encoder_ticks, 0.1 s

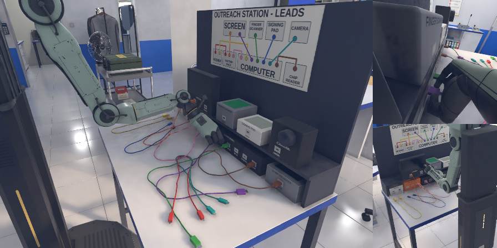R joints -2 13 84 -41 -74 105, 679 -111 33, 47 -3 -88, 0 -100 3, 6, tips 22 38 129, 24 72 131, 8 54 76, -14 52 67. Torso joints 691. Camera 171 -937 566, 35 84 -42, 92 -39 -1
2024,2199,2999,1577,1205,3238,6,22,38,129,24,72,131,8,54,76,-14,52,67,691

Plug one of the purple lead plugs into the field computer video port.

2023,2201,2997,1577,1204,3237,0,24,51,124,26,60,125,8,54,75,-14,52,67,691
